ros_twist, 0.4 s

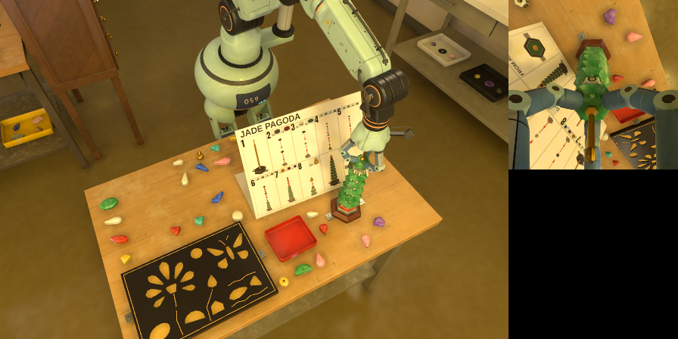R 602 56 250, 1 2 -100, 49 -87 -2, 24, tips 0 -21 132, 17 9 132, -18 9 132. Base. Camera 1027 -472 1029, -55 26 -79, 45 89 -2

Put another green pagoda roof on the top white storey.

twist: {linear: {x: 0.000, y: 0.000, z: -0.042}, angular: {x: 0.00, y: 0.00, z: 0.00}}
gripper: {position: 0.010}
thumb: {thumb_x: 0.000, thumb_y: 0.000, thumb_z: 0.000}
index: {index_x: 0.000, index_y: 0.000, index_z: 0.000}
middle: {middle_x: 0.000, middle_y: 0.000, middle_z: 0.000}
cmd_vel: {linear: {x: 0.000, y: 0.000}, angular: {z: 0.000}}
